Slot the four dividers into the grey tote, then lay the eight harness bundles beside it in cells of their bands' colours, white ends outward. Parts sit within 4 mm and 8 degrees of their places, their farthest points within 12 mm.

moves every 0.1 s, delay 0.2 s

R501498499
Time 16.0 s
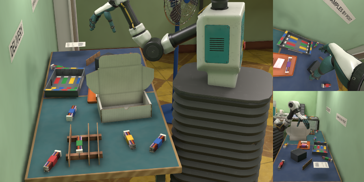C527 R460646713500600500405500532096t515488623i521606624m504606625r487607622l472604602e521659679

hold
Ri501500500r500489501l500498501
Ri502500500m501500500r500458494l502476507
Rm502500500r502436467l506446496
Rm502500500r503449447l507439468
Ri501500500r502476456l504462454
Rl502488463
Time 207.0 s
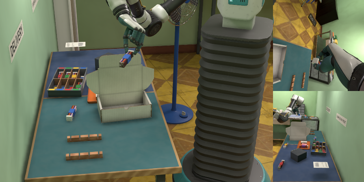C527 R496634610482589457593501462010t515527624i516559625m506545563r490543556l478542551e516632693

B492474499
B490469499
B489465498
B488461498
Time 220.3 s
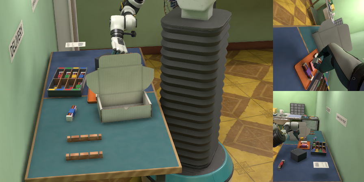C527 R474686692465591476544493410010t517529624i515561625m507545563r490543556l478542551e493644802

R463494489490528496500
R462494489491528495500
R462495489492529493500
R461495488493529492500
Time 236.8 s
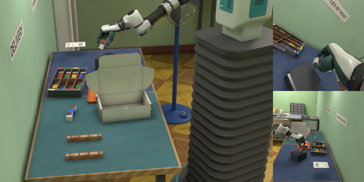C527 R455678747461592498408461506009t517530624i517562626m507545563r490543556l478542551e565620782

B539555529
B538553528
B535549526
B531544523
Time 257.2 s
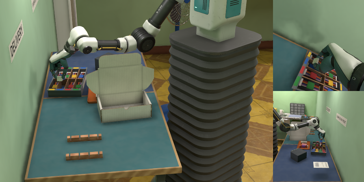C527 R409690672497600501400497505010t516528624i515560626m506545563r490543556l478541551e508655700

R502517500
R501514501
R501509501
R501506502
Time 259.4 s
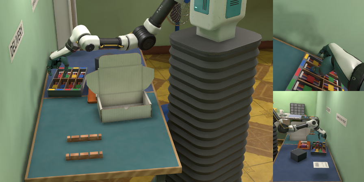C527 R406686676488599489401488501030t515515624i515578625m506543572r490541562l478540556e510656709

R499485503494498503500r500500502l500500502
R500493500r500500502
Rl500500502
hold
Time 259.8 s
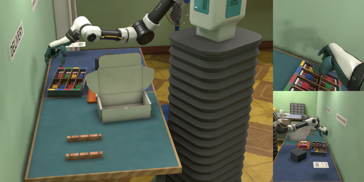C527 R404676678481595476402480498029t515516624i515578625m506543574r490541564l478539558e509653722

Rr500499501
hold
Rr500499501
R501499500
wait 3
R501490500
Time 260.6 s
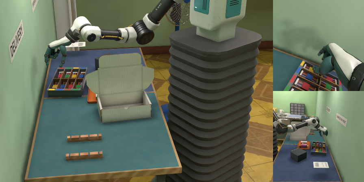C527 R403676678481595476402481498029t515516624i515578625m506543574r490540566l478539559e509653722

R504481500
R515473501
R527473502
R523481502
R512491501
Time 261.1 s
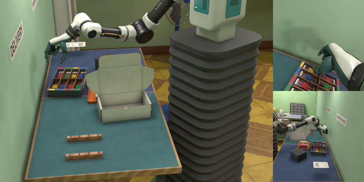C527 R405671679481595476402480498029t515516624i515578625m506543574r490540566l478539559e509652725

R503498499500499500500
hold
R500499499
Rt504502501i500503500m500500501
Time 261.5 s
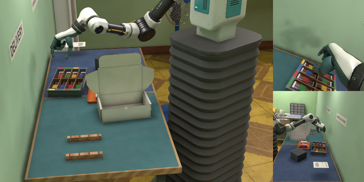C527 R411666679481595476402480498029t515516624i515578625m506543574r490540566l478539559e510652730

Rt528515499i501519499m499499515r500499505l500500501
Rt548537487i505540492m498529545r498509535l500500516
Rt549557469i509551481m497581544r494552554l493522540
Rt522566456i509544474m499602515r492596531l481565536
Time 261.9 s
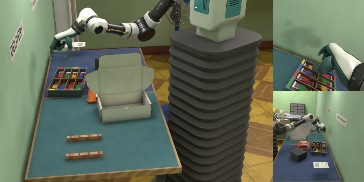C527 R411666679481595476402480498028t523519625i515583626m506542578r490540567l478539560e510652730

Rt495554461i507526480m500578487r494595496l479577512
Rt485533475l487558489
Rt494511490i501500501m500507494l497523487
Rt497496503i494478519m500480512r500496503l500505496
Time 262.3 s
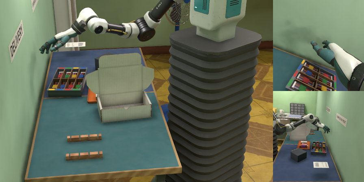C527 R411666679481595476402480498035t569589584i525639602m504640614r482626614l462595603e510652730

Rt494479513i491444529m500433515r502456521l503480512
Rt482465514i492420522m501404483r506411504l511443510
Rt470456504i497430507m502422457r507410466l517424480
Rt470462494m502463456r505443450l514444458
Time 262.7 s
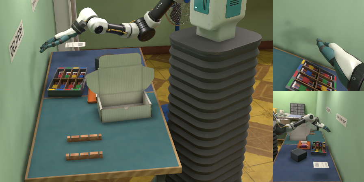C527 R411666679481595476402480498010t558595581i520619618m504621622r483631610l460614593e510652730

Rt480475495i501488497l509478464
Rt491490496i500496499m500498493l504498485
Rt496498498m500500495r501500494l501500495
R500501504501501501500t497499498r500501495l500500496
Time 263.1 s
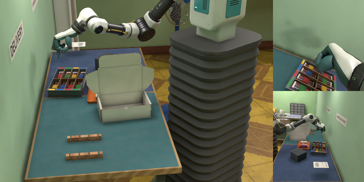C527 R411666679481595476402480498000t528548584i517550625m506544579r490540573l477538565e510652730

R499505511502502501500
R497513522504504502500r500500499
R494520534506506503500t499500499
R493525543508508504500
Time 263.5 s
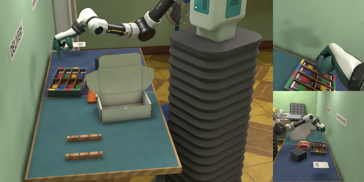C527 R411668681480595477402480499000t522544581i517548625m506544574r490540566l478538560e511652731

R493526545508508504500
R492527546508508505500
R492527546508508505500
R494527543508508504500
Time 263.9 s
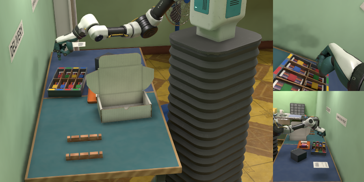C527 R408677697475596489403475506000t521544581i517548624m506544574r490540566l478538560e514650739

R495528538507507503500
R497525526505504503500
R499520514504502502500
R500511504
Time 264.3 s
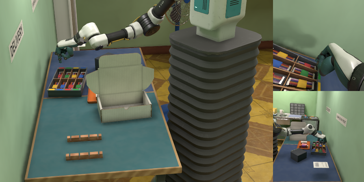C527 R404689715469595501406469513000t521544581i517548624m506544574r490540566l478538560e517650743

R500503500
hold
hold
hold
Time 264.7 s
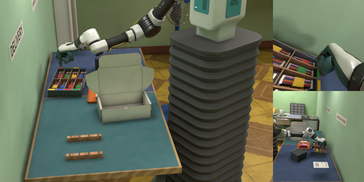C527 R404695719468594505406467513000t521544581i517548624m506544574r490540566l478538560e518651741

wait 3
R501505499
R501512499
R501516499499501500500
R501515499
R501513500
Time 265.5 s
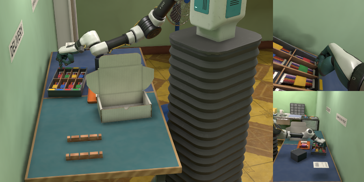C527 R404698719468594505406467513000t521544581i517548624m506544574r490540566l478538560e518652740

R501511499
R501508500
R501506499
hold
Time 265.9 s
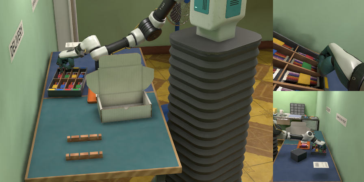C527 R404704719468594504407467514000t521544581i517548624m506544574r490540566l478538560e519654737

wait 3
R500499499
R500498498
R500498496
R501499495
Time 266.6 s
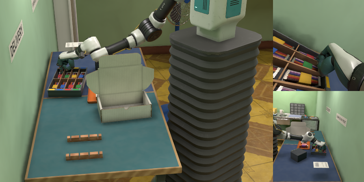C527 R404705719467594505407467514000t521544581i517548625m506544574r490540566l478538560e519654736

R501499495
R500499496
R499499497
R498499498
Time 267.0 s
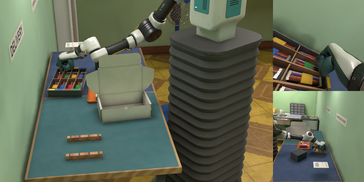C527 R404705718467594504407467514000t521544581i517548625m506544574r490540566l478538560e519655735

R498499498
R498499498i500501500
R498499498
R498499498i500501500
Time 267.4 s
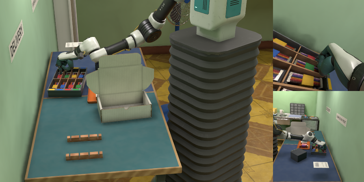C527 R403705717467594504407467514000t521544581i517547624m506544574r490540566l478538560e518655733

R498499498
R499499498
hold
hold
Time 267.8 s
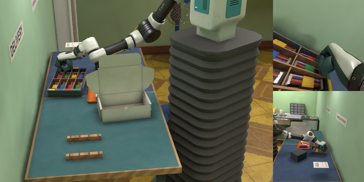C527 R402705717467594504407467514000t521544581i517547624m506544574r490540566l478538560e517655732

R500493499
R501486499500501500500
R506475497500505500500i500498500
R513467494499510501500
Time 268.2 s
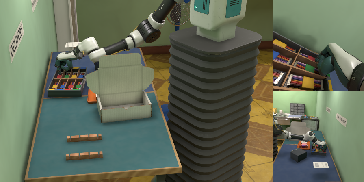C527 R402705717468595504407467514000t521544581i517547624m506544574r490540566l478538560e517655732

R521462490498517503500i500499500
R527462488497523504500i500501500
R531463487497527505500
R532463487497529506500
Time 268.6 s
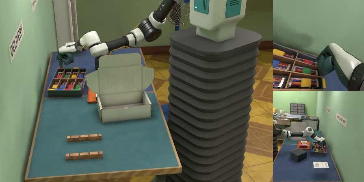C527 R406693715467594507410466527000t521544581i517546624m506544574r490540566l478538560e519655735

R532464487496529506500
R530466488496527505500
R525473490497522503500
R518480493498516502500
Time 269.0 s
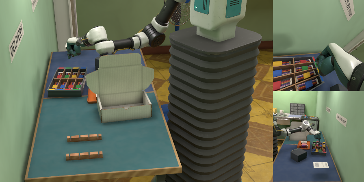C527 R418679710463592515430462560000t521544580i518546624m506544574r490540566l478538560e523660726

R509490496499509501500
R504496498
hold
hold
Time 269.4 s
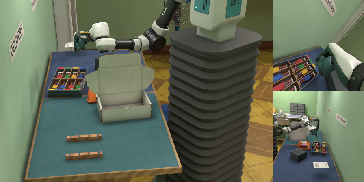C527 R425671708464591520446462575000t521544580i518545624m506544574r490540566l478538560e523662717

Rt500500502i499505502m500500501
Rt499499516i499517504m500501511r500499505l500500501
Rt497482538i500539505m498514535r499501524l501497514
Rt495454541i501550501m498537547r498527550l499511539
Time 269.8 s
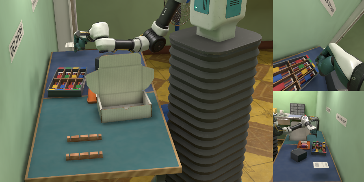C527 R426671708464591521447462576000t521544581i517547624m506544575r490540566l478538560e522662716

Rt496449526i503540498m498557537r498554550l494543546
Rt498461506i504525495m500542517r498564529l494566527
Rt499482498i503513497m500525502l496551506
Rm500512499r500519498l499527493
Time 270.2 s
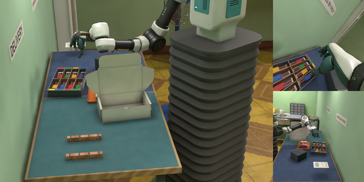C527 R426671708465591521447462576077t516500625i519596627m504588625r488575622l475562607e522662716

Rr500506498l500509495
Rt500499500
hold
hold
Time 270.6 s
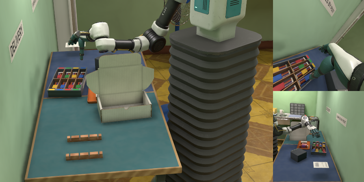C527 R426671708465591521447462576096t515488623i521606624m504605625r487606622l473600604e522662716

hold
hold
hold
hold
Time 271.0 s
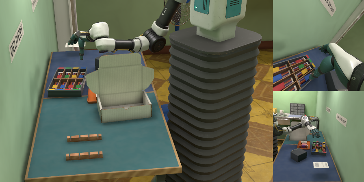C527 R426671708465591521447462576096t515488623i521606624m504606625r487607621l473601604e522662716

hold
hold
hold
hold
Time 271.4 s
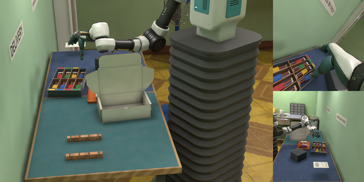C527 R426671708465591521447462576096t515488623i521606624m504606625r487607621l473601604e522662716

done
